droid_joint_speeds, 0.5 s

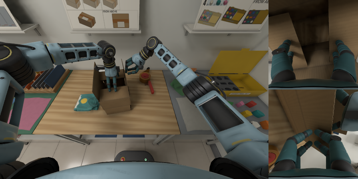R joints 72 8 -54 51 90 -79 -59, 599 42 248, -2 67 -74, -3 74 67, 4, tips 19 -10 131, 19 10 131, -19 10 131, -19 -10 131. L joints 106 27 -115 82 -73 75 49, 537 133 202, 0 1 -100, 100 0 0, 112, tips 19 66 131, 19 -66 131, -19 -66 131, -19 66 131. Torso joints 765. Base. Head 0 52. Camera 131 0 639, 62 0 -79, 0 -100 0

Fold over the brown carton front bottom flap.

[0.02, -0.07, -0.05, -0.07, -0.06, 0.01, 0.03, 0.95, 0.000, 0.000, 0.000, 0.000, 0.000, 0.000, 0.000, 0.000, 0.000, 0.000, 0.000, 0.000, 0.00, 0.00, 0.00, 0.00, 0.00, 0.00, 0.00, 0.00, 0.000, 0.000, 0.000, 0.000, 0.000, 0.000, 0.000, 0.000, 0.002, 0.000, 0.000, 0.000, 0.000, 0.000, 0.000, 0.000, 0.00, 0.00]
